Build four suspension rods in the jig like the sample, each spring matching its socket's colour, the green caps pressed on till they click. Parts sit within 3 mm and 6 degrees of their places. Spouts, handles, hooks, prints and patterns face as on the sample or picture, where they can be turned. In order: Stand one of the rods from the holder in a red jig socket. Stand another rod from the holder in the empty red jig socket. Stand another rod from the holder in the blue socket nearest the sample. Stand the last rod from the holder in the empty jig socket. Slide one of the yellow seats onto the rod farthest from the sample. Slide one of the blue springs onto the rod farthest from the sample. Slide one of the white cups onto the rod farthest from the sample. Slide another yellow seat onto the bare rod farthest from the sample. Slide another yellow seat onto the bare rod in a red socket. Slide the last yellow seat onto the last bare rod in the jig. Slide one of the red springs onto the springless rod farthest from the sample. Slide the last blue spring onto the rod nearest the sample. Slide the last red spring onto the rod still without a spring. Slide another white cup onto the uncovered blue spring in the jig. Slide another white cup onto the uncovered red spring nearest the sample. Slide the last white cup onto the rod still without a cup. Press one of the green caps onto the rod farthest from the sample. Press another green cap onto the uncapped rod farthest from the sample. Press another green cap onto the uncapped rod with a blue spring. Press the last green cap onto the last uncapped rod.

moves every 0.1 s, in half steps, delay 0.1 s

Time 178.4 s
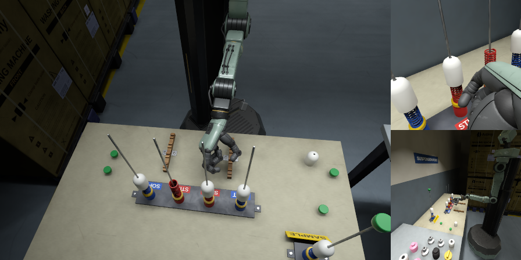C556 R517692341543573446422500438028t522523629i522589631m508553588r487548579e531650477

R599520511500462500500r500500501
R597520513500464500500
R598520517500464498500
R598520519500464498500
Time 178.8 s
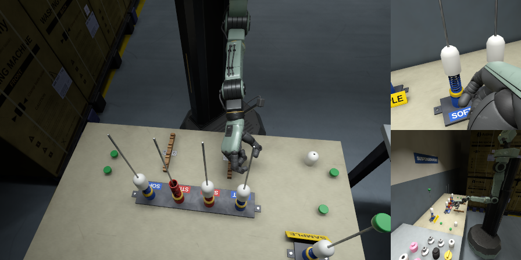C556 R539697345555573460441500419028t522523629i522589631m508553589r487548580e531650479

R598518521500464500500
R599518523500464500500
R597520525500464498500
R597520525500464498500
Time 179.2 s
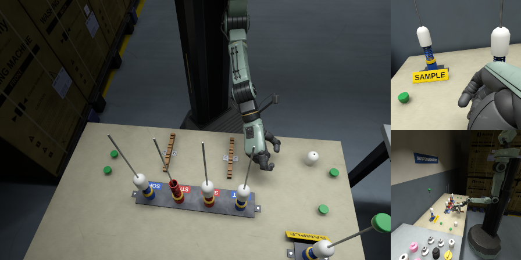C556 R561701351564573476465499406028t522523629i522589631m508553589r487548580e530650479

R597522523502468498500
R592522520502470498500
R571520515500478500500
R548518509500488500500
